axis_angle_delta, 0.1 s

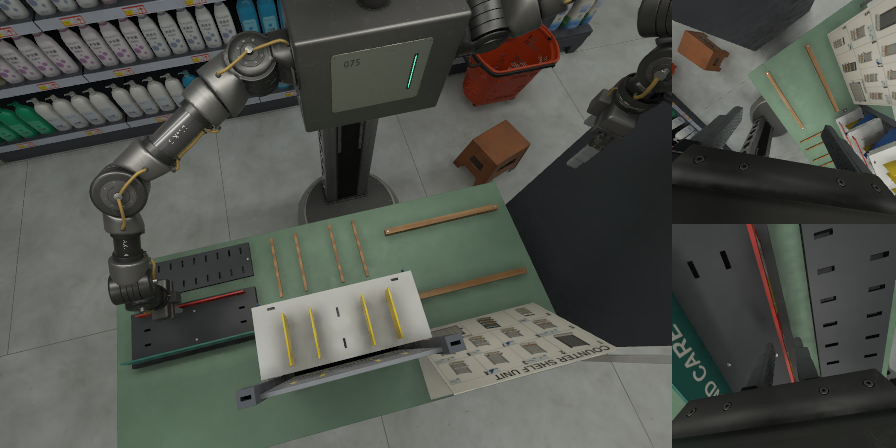R 412 -674 46, 0 0 -100, -100 1 0, 26. L 380 380 508, 0 0 -100, 71 -70 0, 110. Base. Camera 667 -220 1109, -35 8 -93, 23 97 -1

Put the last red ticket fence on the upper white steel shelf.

right position: 0.1 0.1 -2.4; rotation: -0.65 -0.73 0.20 0.1
left position: 0.1 0.0 0.0
base: 0.0 0.0 0.0
